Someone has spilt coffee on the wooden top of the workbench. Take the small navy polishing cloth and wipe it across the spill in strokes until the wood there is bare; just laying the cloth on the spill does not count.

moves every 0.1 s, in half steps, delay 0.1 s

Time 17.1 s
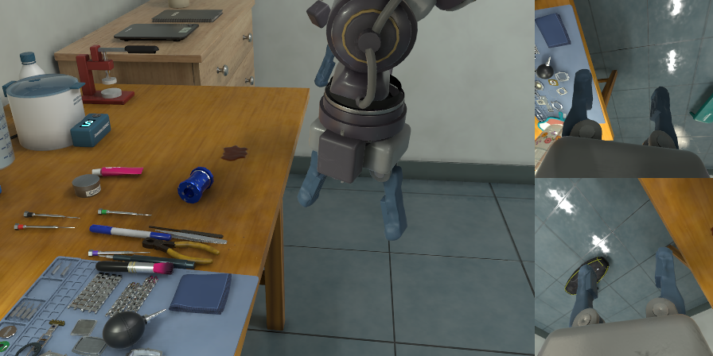C528 R529570443486598486416495554072e585503479 L519570358497599515584511447072e552490304

hold
B500501505
B500505518
B500511535
B500516551
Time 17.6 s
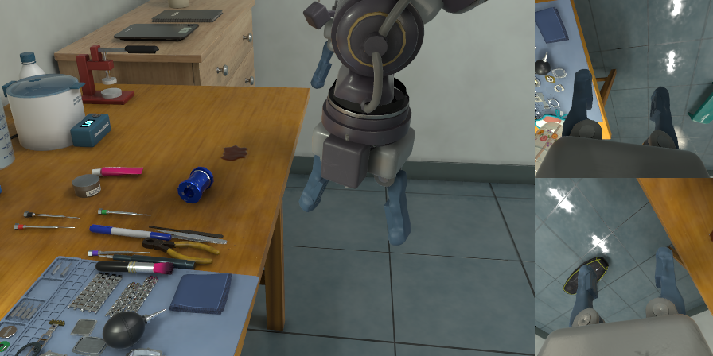C528 R526569440486598486414495551072e583503478 L519570354496599515586511450072e554490302

B501519562
B502520567
B502520567
B502518561
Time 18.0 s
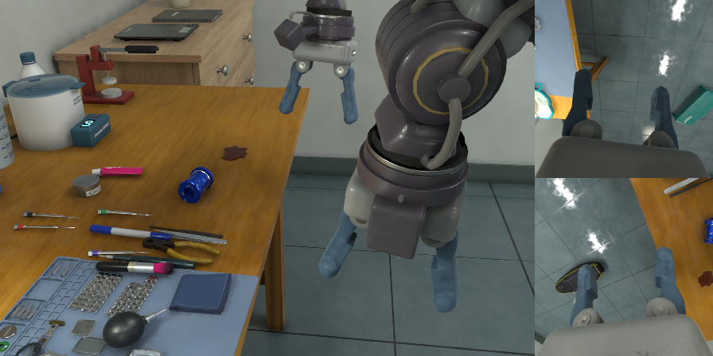C528 R514570415489598483406496534072e564503465 L523570330494599514593511466072e566490287

B502515550
B502510535
B501505518
hold
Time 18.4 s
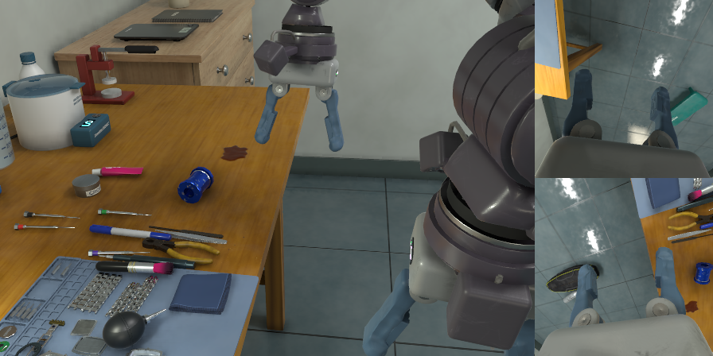C528 R508570396492598482402496521072e549503450 L528570313492599513597511479072e578490274

hold
hold
hold
hold
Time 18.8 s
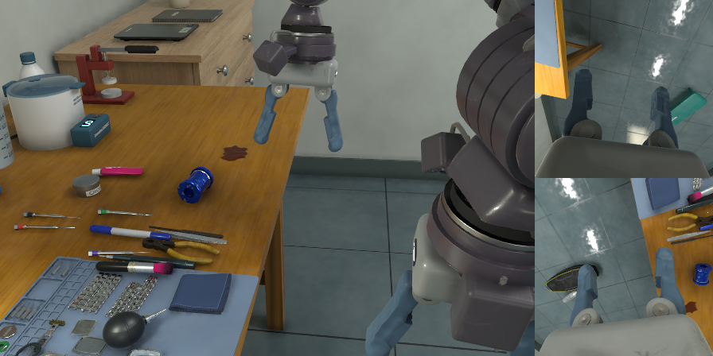C528 R508570396492598482402495521072e549503450 L528570313492599513597511479072e578490274

hold
R492506496498510502466
R483512491496520502500
R473518486494532504500
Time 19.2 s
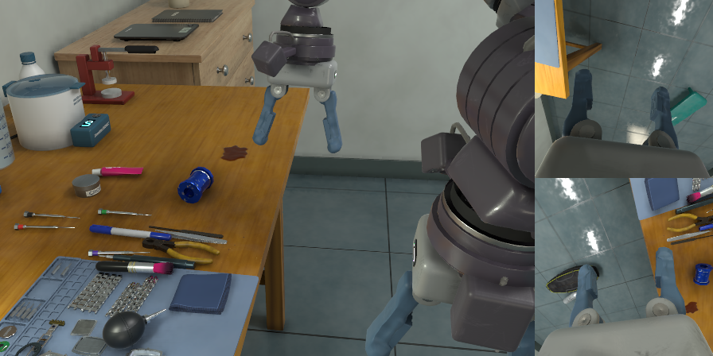C528 R508570396491598482403495522072e548503450 L528570313492599513597511479072e578490274

R467522482494538504500
R463524480494544506500
R461526480492546506500
R461528480492546506500
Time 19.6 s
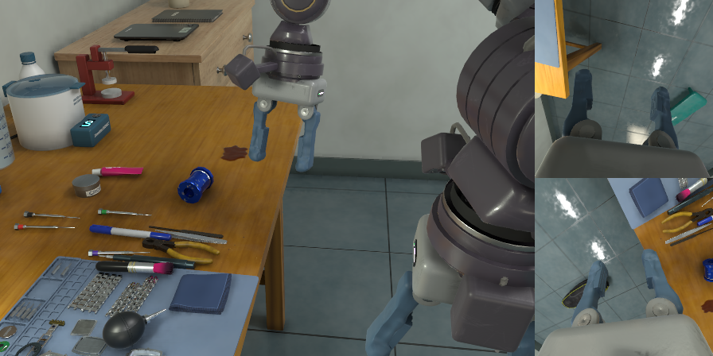C528 R503573393485597481409494542042e545504447 L528570313492599513597511479072e578490274

R461528482492546506500
R461530482492546506500
R461530482492548506500
R463532482492548506500
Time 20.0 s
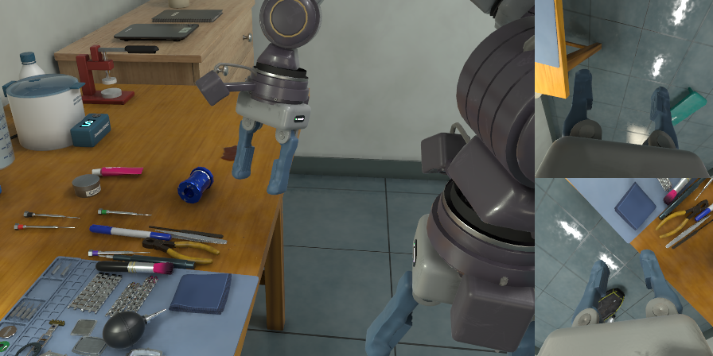C528 R496579390476596483426494567038e541506444 L528570313492599513597511479072e578490274

R463532484492546506500
R465534486492546508500
R465534488492546508500
R465536488492548506500
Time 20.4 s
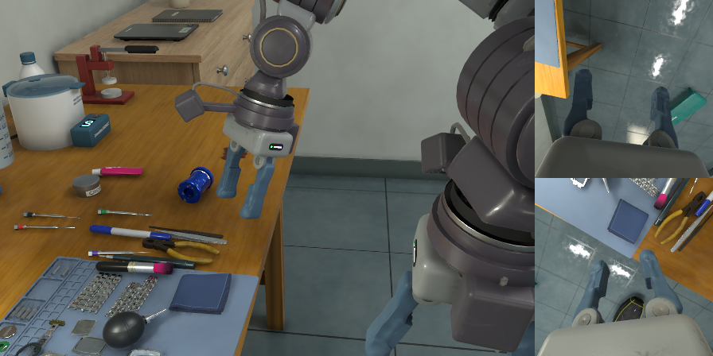C528 R490584387470594485444495583038e536509439 L528570313492599513597511479072e578490274

R467538488492548506500
R469540490492548506500
R472540494492546506500
R476536495494540506500
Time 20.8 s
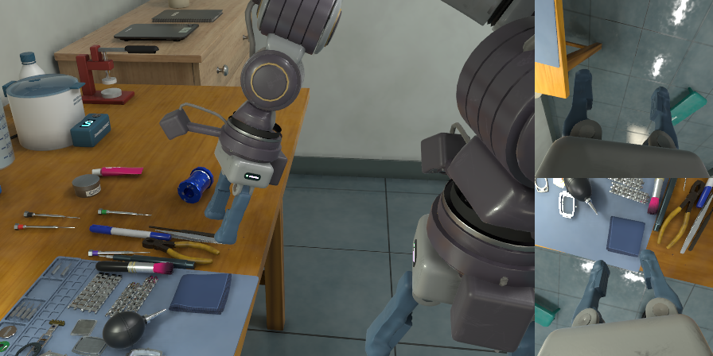C528 R484591385463592491472498596038e532512434 L528570313492599513597511479072e578490274

R480530497494534506500
R490520499
R496510500498510502500
hold
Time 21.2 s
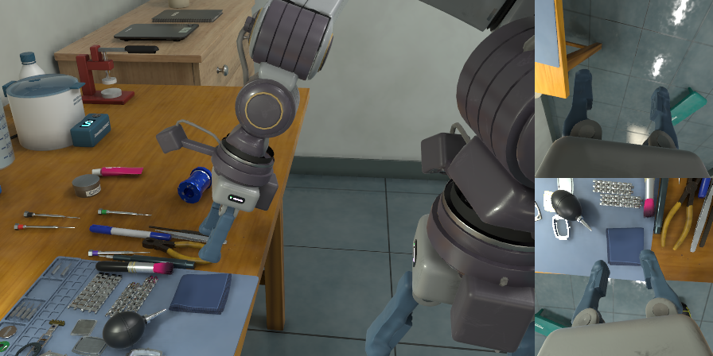C528 R481596385459591496490500599038e529516429 L528570313492599513597511479072e578490274

hold
hold
R490518497
R480538495
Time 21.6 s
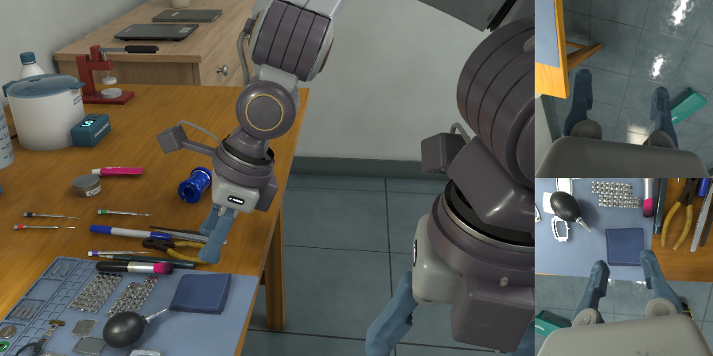C528 R481596385459591496490500600038e529516429 L528570313492599513597511479072e578490274

R472560494
R472570494
R480564495
R488550497
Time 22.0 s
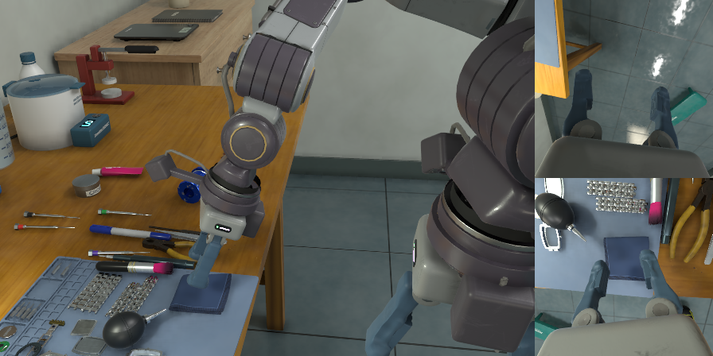C528 R476605383459591496491500600038e526521426 L528570313492599513597511479072e578490274

R496530500
hold
hold
hold
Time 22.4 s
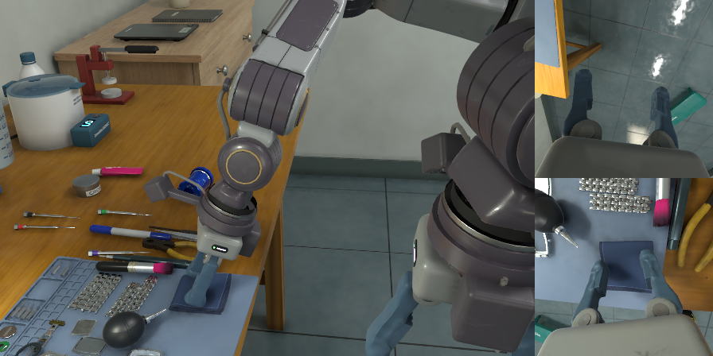C528 R476610383459591496490500600038e524525424 L528570313492599513597511479072e578490274

hold
R500502498
R500504500
R500506500
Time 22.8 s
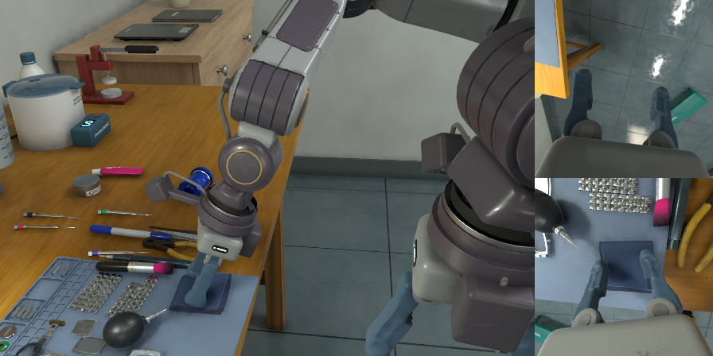C528 R476611383459591496490500600038e524525424 L528570313492599513597511479072e578490274

R500506500
R500506500
R500508500
hold
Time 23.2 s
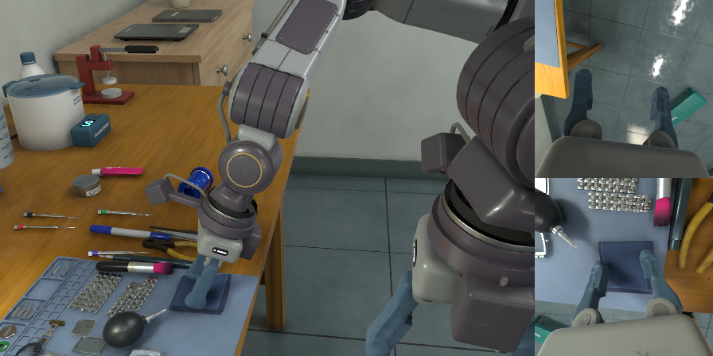C528 R476611383459591496490500600038e524526424 L528570313492599513597511479072e578490274

hold
R500506500
hold
hold
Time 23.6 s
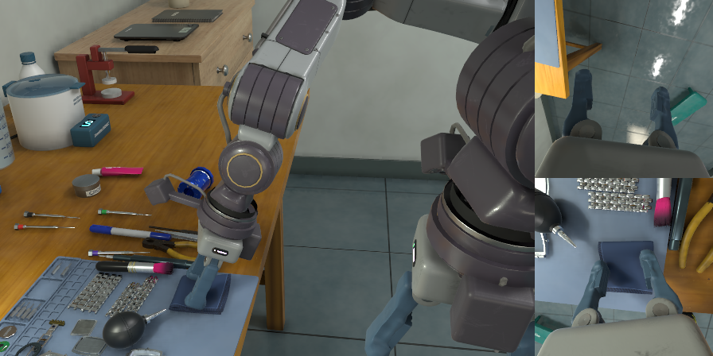C528 R476611383459591496490500600038e524526424 L528570313492599513597511479072e578490274

hold
R500504500
hold
R500506500500500500490
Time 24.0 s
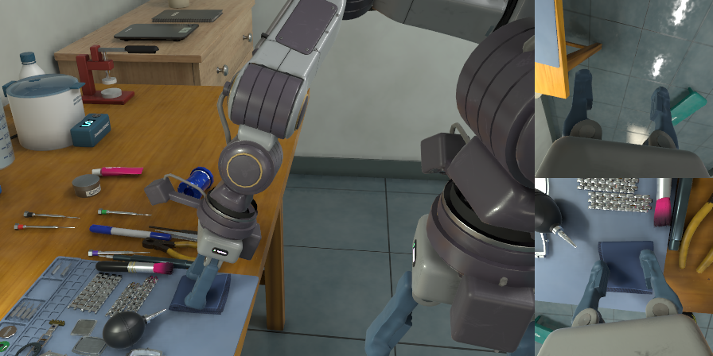C528 R476611383459591496490500600038e524526424 L528570313492599513597511479072e578490274

R500506500500500500490
R500506500500500500490
hold
R500506500500500500490
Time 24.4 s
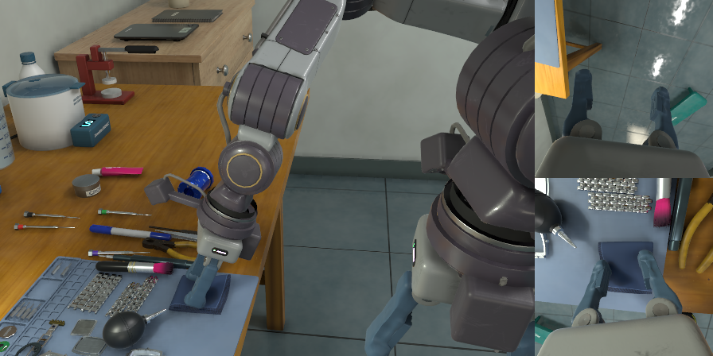C528 R475611383459591496491500600030e524526424 L528570313492599513597511479072e578490274

R502504498500500500490
R502506498500500500490
R502506498500500498490
R502506500500500498493
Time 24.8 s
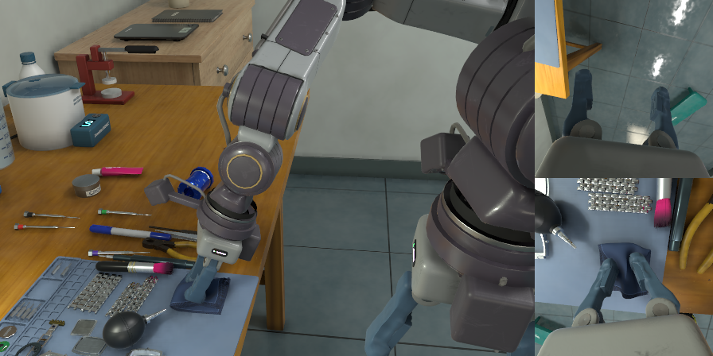C528 R475612383458591496491500600015e524526424 L528570313492599513597511479072e578490274

R502504500500500498495
R502504500
R502506500500500500500
hold
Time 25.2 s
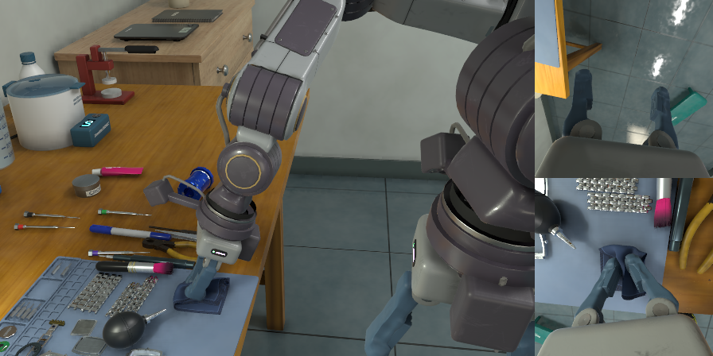C528 R475612383459591496491500600004e524526424 L528570313492599513597511479072e579490274

hold
hold
hold
R502508500
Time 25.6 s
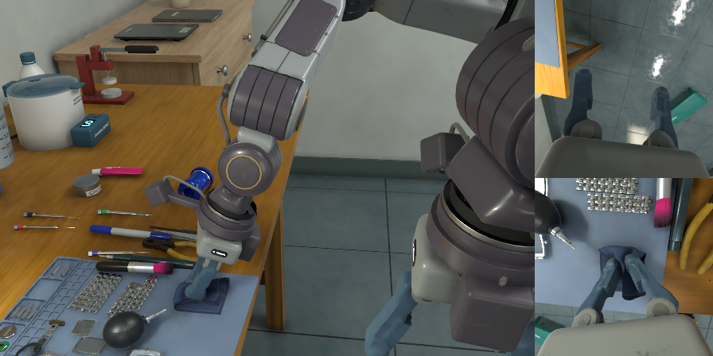C528 R475612383459591496491500600004e524526424 L528570313492599513597511479072e578490274

hold
R502506500
hold
hold
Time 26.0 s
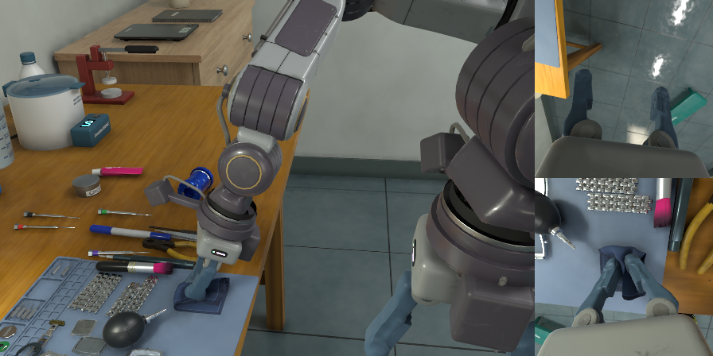C528 R475612383459591496491500600004e524526424 L528570313492599513597511479072e578490274

hold
hold
hold
hold
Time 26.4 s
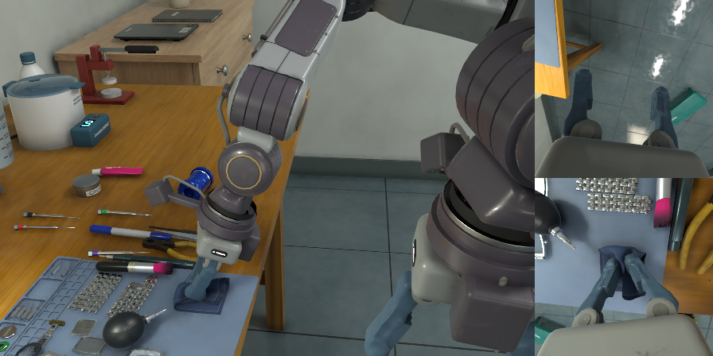C528 R475612383459591496491500600004e524526424 L528570313492599513597511479072e578490274

hold
hold
hold
R502508500
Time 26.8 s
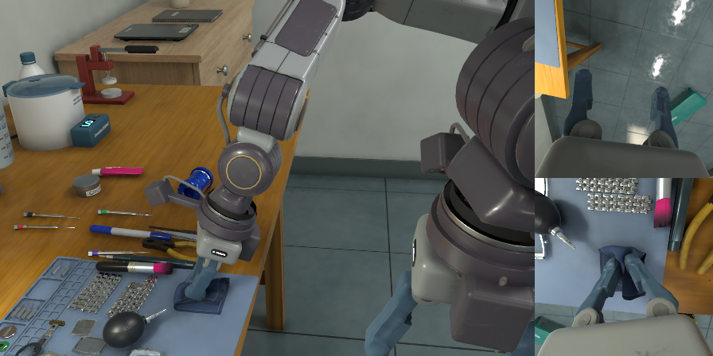C528 R475612383459591496491500600004e524526424 L528570313492599513597511479072e578490274

hold
R502506500
hold
hold
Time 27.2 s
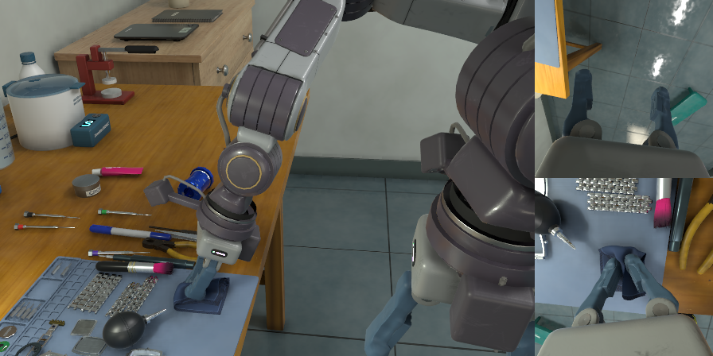C528 R475612383459591496491500600004e524526424 L528570313492599513597511479072e578490274

hold
hold
hold
hold
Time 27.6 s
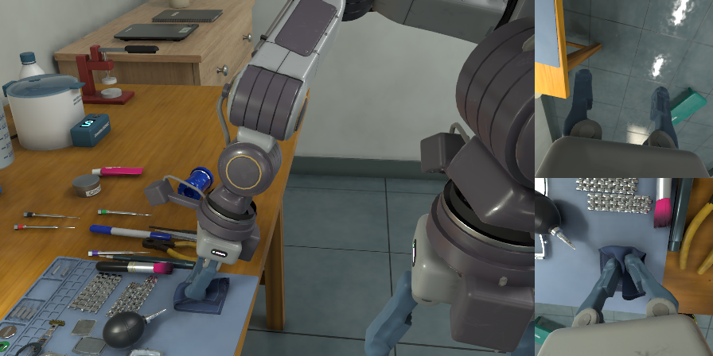C528 R475612383459591496491500600004e524526424 L528570313492599513597511479072e578490274

hold
hold
R502508500
hold
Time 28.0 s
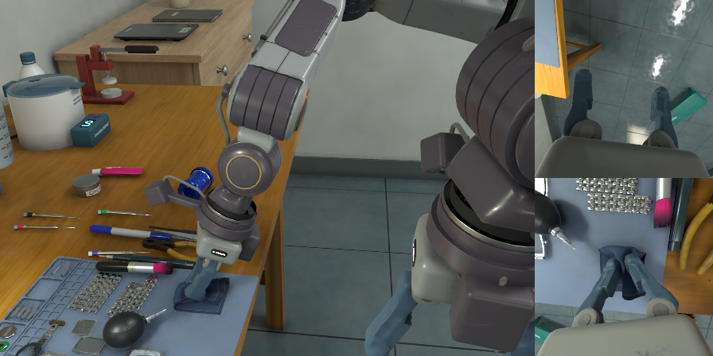C528 R475612383459591496491500600004e524526424 L528570313492599513597511479072e578490274

R502506500
hold
hold
hold
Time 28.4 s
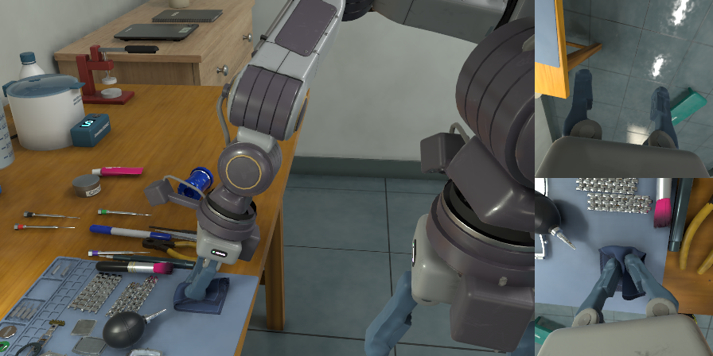C528 R475612383459591496491500600004e524526424 L528570313492599513597511479072e578490274

hold
hold
hold
hold
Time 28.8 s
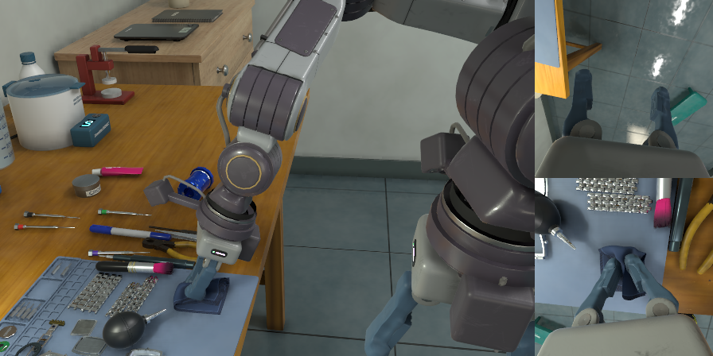C528 R475612383459591496491500600004e524526424 L528570313492599513597511479072e578490274

hold
hold
hold
R502478504
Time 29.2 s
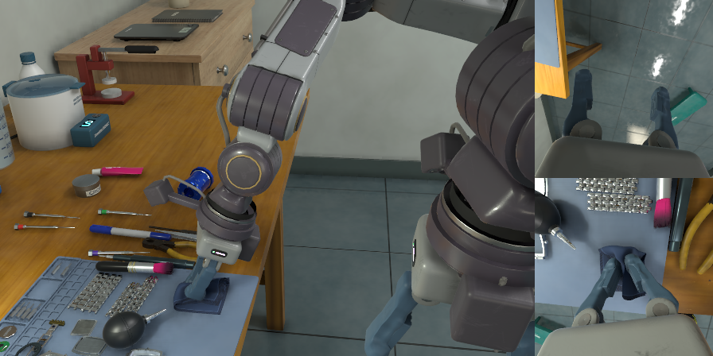C528 R475612383459591496491500600004e524526424 L528570313492599513597511479072e578490274

R502454508
R503420520500504500500
R502402536500508500500
R503398558500512500500
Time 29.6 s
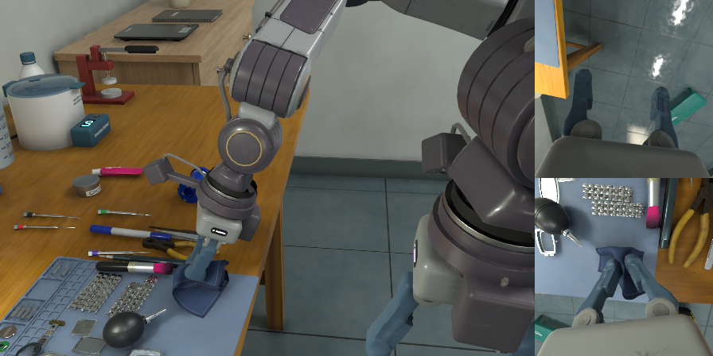C528 R476603385459591496492500600004e525522426 L528570313492599513597511479072e579490274

R505408580500516500500
R506430602502520502500
R507454616502522502500
R509476626502522502500
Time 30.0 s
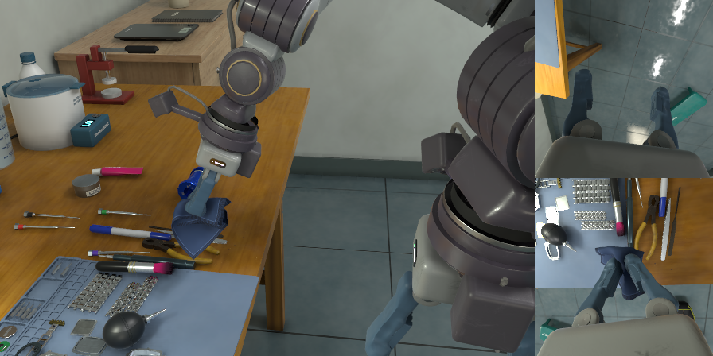C528 R476589399457590500501500600004e532514436 L528570313492599513597511479072e579490274

R509488630500522500500
R509496632500522500500
R509500632500522502500
R509502630502522502500
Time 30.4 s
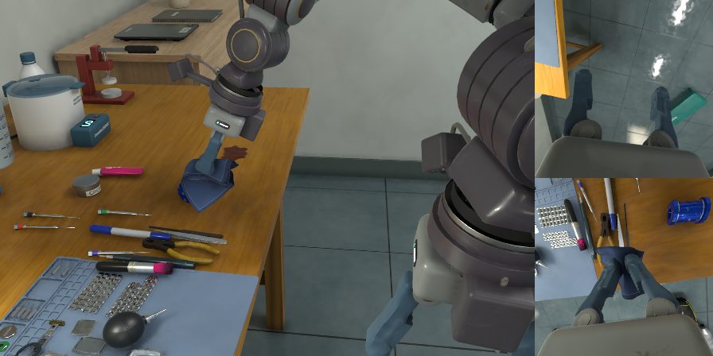C528 R477586421457590506514500599004e540514450 L528570313492599514597511479072e579490274

R509502630502522502500
R509506630502522502500
R509514630502522502500
R509530626502522502500
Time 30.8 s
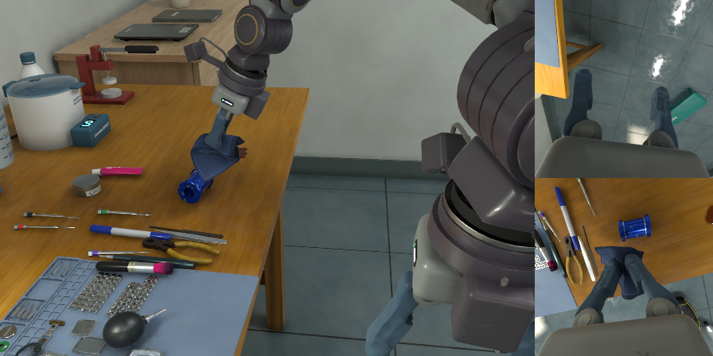C528 R478587440457590511524500597004e548519460 L528570313492599513597511479072e579490274

R509548618502522502500
R508570604502518502500
R507588586500514502500
R506594566
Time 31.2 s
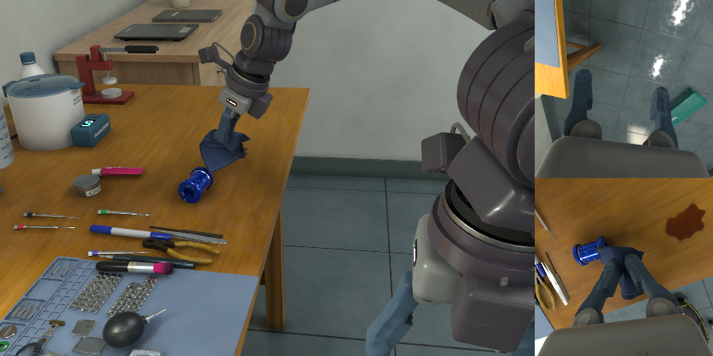C528 R480594460458589516536500593004e554526467 L528570313492599513597511479072e579490274

R505588548
R504570530
R503552518
R500530508
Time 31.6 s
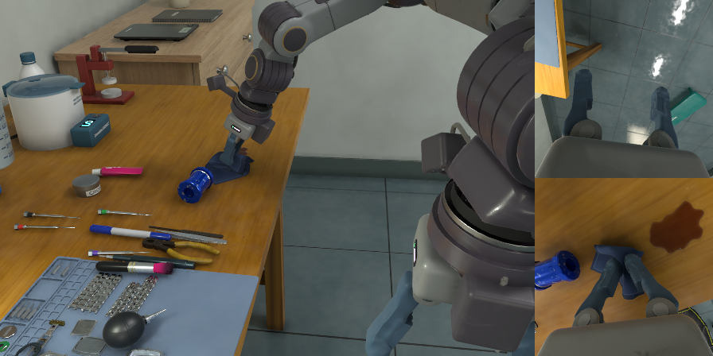C528 R480608469459589517539500592004e554531468 L528570313492599513597511479072e579490274

hold
hold
R500502500
hold
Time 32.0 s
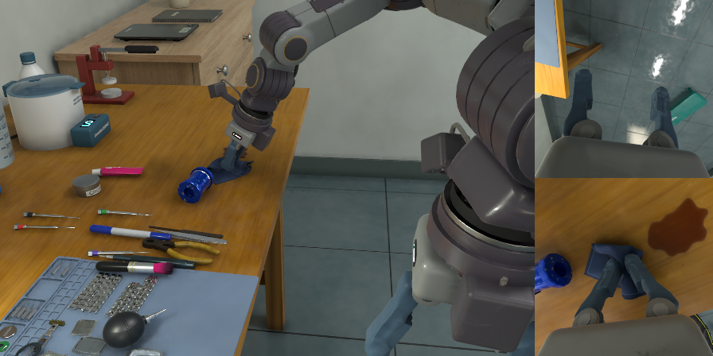C528 R480612470458589517539500592004e553532468 L528570313492599513597511479072e578490274

hold
R500502508
R503504524502500500500
R504506542
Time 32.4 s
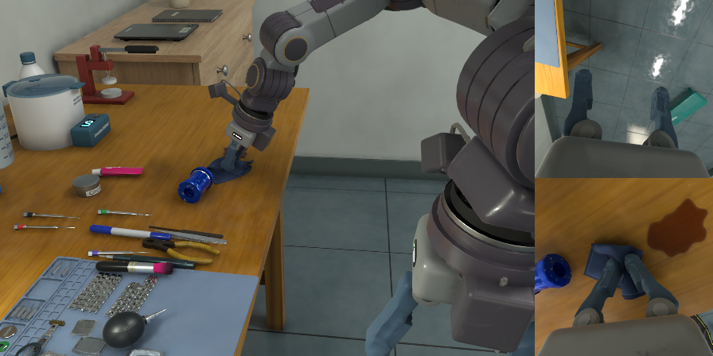C528 R480612471458589517539500592004e553533468 L528570313492599513597511479072e578490274

R505506558
R506506568
R508506572
R508506574
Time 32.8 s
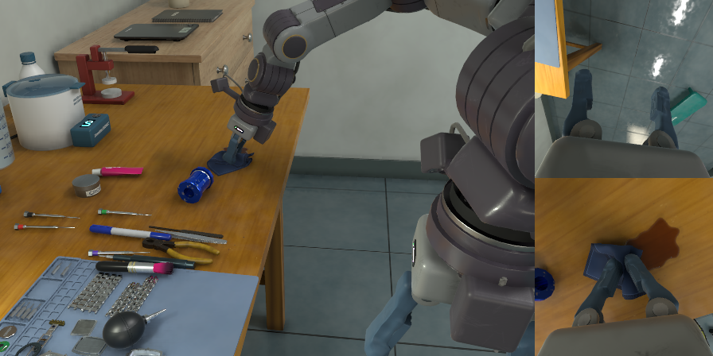C528 R481612480458589518539500592003e555534469 L528570313492599513597511479072e578490274

R508506576
R508506576
R508506578
R506506572
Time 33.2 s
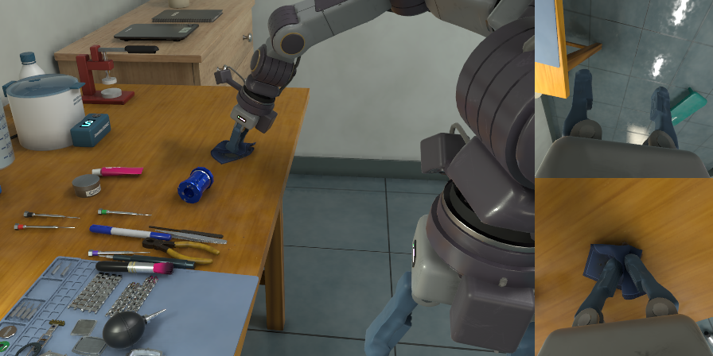C528 R481612491458589517539500592003e556535470 L528570313492599513597511479072e578490274

R500506564
R492504539
R486506503
R484506467
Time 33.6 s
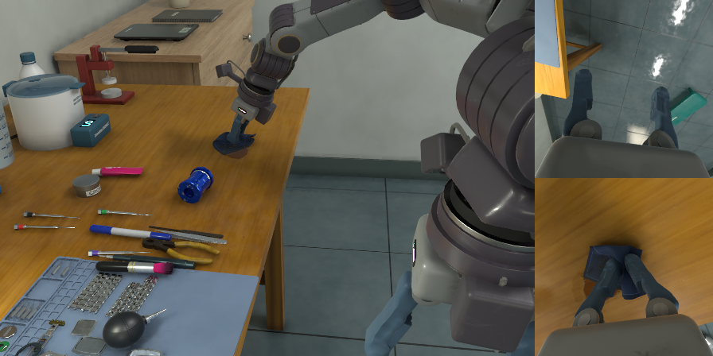C528 R481612501458589518539500592003e553536468 L528570313492599513597511479072e578490274

R486506437
R487506417
R493506410
R501506414
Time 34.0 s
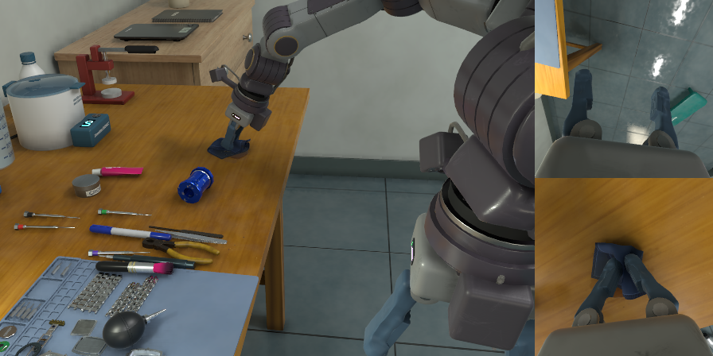C528 R479612491458589519539499592004e552535468 L528570313492599513597511479072e578490274

R510506421
R517508449
R523508489
R524508531
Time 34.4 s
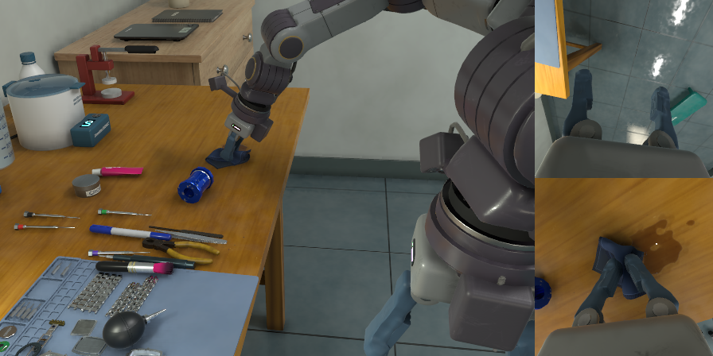C528 R480612481458589519539499592004e554534469 L528570313492599513597511479072e578490274

R521508559
R516508579
R513508589
R507506586
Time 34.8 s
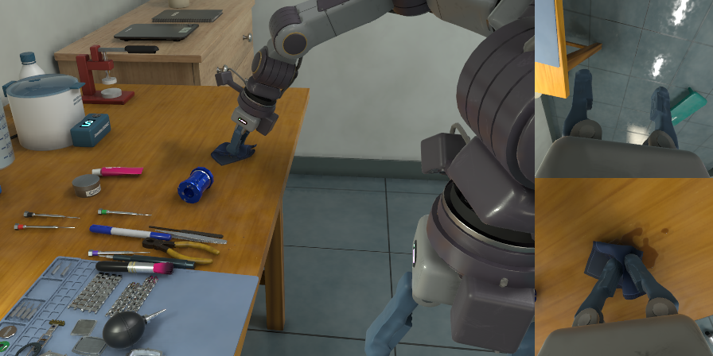C528 R482612488458589518539500592003e557535470 L528570313492599513597511479072e579490274

R500506576
R493506548
R484506509
R482506467
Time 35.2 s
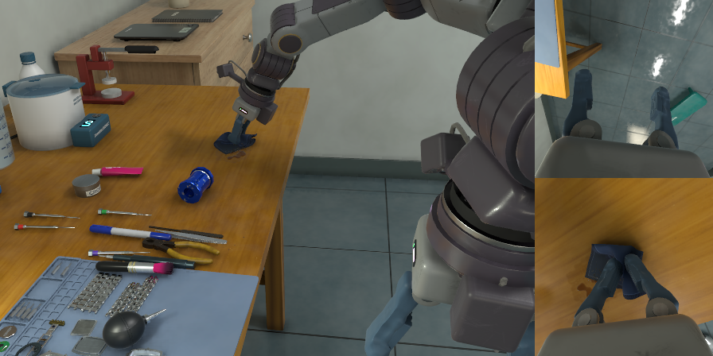C528 R482612500458589517539500592003e553536469 L528570313492599513597511479072e578490274

R484506437
R487506417
R493506410
R503506414
